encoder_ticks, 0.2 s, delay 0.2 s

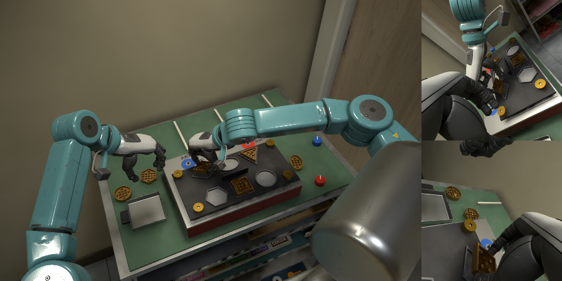R joints 116 -2 -94 75 75 -64 51, 574 131 956, 0 0 -100, 85 52 0, 17, tips 15 24 124, 15 68 125, 7 44 63. L joints 122 58 -87 82 124 -84 -46, 541 286 1046, 1 1 -100, -26 97 0, 46, tips 15 -16 125, 24 -77 126, 6 -77 126. Torso joints 188. Base. Camera 14 309 1683, 64 -23 -73, -37 -93 -3
3372,2023,982,2896,2902,1319,2633,17,15,24,124,15,68,125,7,44,63,3441,2704,1056,2985,3464,1094,1527,46,15,-16,125,24,-77,126,6,-77,126,188,0,0,2048

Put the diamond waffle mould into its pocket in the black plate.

3329,2028,1003,2909,2852,1306,2641,2,16,34,122,16,56,123,7,44,63,3441,2705,1056,2986,3464,1094,1527,46,15,-16,125,24,-78,126,6,-77,126,188,0,0,2048
